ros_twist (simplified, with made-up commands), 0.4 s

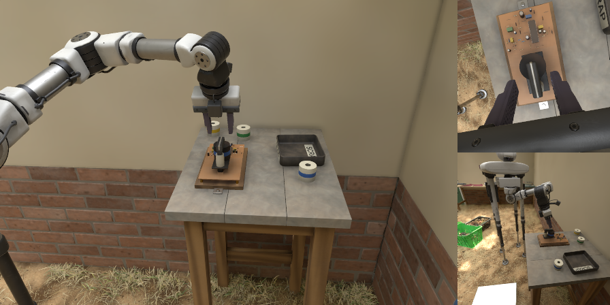R 760 96 146, 12 31 -94, 94 -35 1, 44. Camera 590 -670 496, 21 85 -47, 97 -26 -3

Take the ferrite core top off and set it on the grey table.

twist: {linear: {x: 0.000, y: 0.000, z: -0.020}, angular: {x: 0.00, y: 0.00, z: 0.00}}
gripper: {position: 0.044}
